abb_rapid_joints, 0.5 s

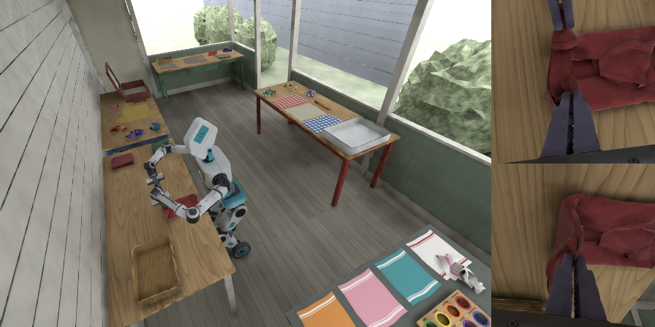R joints 94 38 -84 94 -68 79 -31, 464 -64 145, -8 44 -90, -100 1 9, 4. L joints 89 32 -75 91 105 -88 -28, 467 52 143, -9 -37 -92, -99 0 10, 3. Torso joints 284. Base. Camera 404 1414 1506, -32 -70 -64, -89 45 -5
T_ROB_R: MoveAbsJ [94.2,37.6,-83.6,94.1,-67.9,79.4,-31.4], vmax, fine, tool0;
T_ROB_R: g_MoveTo 4.4;
T_ROB_L: MoveAbsJ [88.7,31.6,-74.9,90.8,105.0,-88.1,-28.4], vmax, fine, tool0;
T_ROB_L: g_MoveTo 2.9;
Set_torso [283.7];
Set_base [0.0,0.0,0.0];

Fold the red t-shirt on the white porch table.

T_ROB_R: MoveAbsJ [94.0,45.2,-82.3,113.3,-67.1,76.6,-19.7], vmax, fine, tool0;
T_ROB_R: g_MoveTo 2.8;
T_ROB_L: MoveAbsJ [87.3,38.3,-73.2,110.6,107.2,-85.9,-15.1], vmax, fine, tool0;
T_ROB_L: g_MoveTo 0.7;
